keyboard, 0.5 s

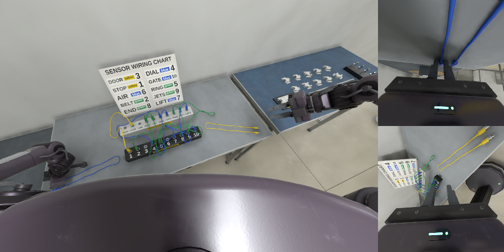R 367 459 326, -65 73 22, 54 64 -54, 28. L -675 693 65, -63 70 -33, 46 0 -89, 13. Base. Head 0 60. Camera 709, 0 87 50, 100 0 0

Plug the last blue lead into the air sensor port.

L> d3 r43 w9 i1 x13
